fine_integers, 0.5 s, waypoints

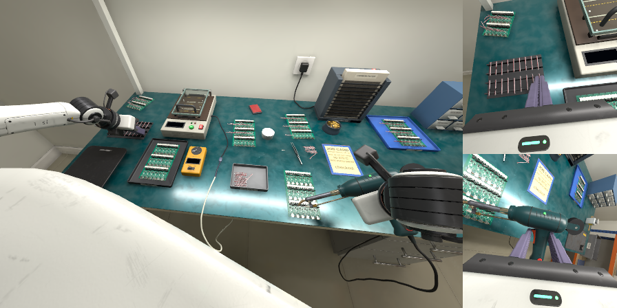R 462 -212 143, 56 -32 -76, 43 -67 60, 44. L 446 637 25, 53 21 -82, 37 -93 0, 1. Base. Head 27 50. Camera 139 35 522, 57 29 -76, 45 -89 0
46208,-21205,14258,23971,8372,6163,4442,44594,63694,2455,-28452,-5472,-8927,122,0,0,0,4711,8707

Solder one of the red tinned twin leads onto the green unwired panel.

46172,-21194,14356,23959,8364,6183,3886,43775,63342,3718,-28459,-5458,-8933,261,0,1,2,4684,8707
